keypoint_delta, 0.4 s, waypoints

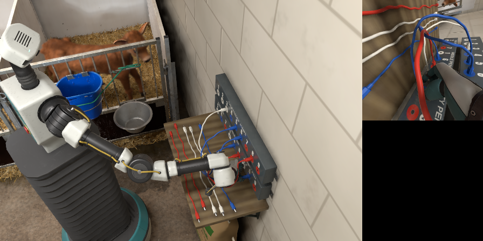R 195 1269 803, 67 74 5, -26 17 95, 0, tips 18 39 123, 17 57 126, 6 45 63, -10 42 56, -22 42 51. Base. Camera 1350, -4 74 67, 100 5 0

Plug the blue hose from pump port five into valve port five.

R501501500502496493500498502t498492500i498506499m500499508r500498508l501497505 B500500501
